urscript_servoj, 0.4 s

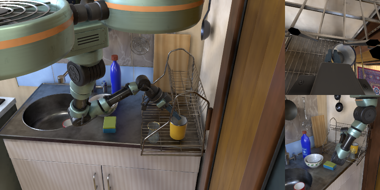R joints -98 29 106 127 -41 -74 13, 462 -63 102, 53 -42 -74, -62 -78 0, 7. Torso joints 664. Camera -280 -706 809, 54 66 -52, 77 -63 0
servoj([-1.7173, 0.5036, 1.8525, 2.2205, -0.7131, -1.2856, 0.2350])
rq_move(234)
set_torso([0.664])

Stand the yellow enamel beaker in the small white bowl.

servoj([-1.9296, 0.6050, 1.7870, 2.3439, -0.8702, -1.3584, 0.2232])
rq_move(255)
